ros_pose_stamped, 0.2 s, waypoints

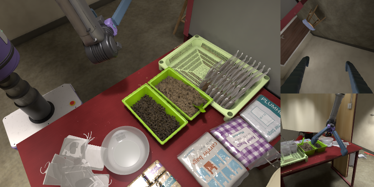R 646 -262 259, 54 82 -20, -81 44 -39, 190. Camera 273 -1073 774, 28 48 -83, 80 -59 -7
pose: {position: {x: 0.6458, y: -0.2621, z: 0.2593}, orientation: {x: -0.495, y: 0.594, z: 0.182, w: 0.607}}
gripper: {position: 0.1900}

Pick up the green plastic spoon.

gripper: {position: 0.1610}
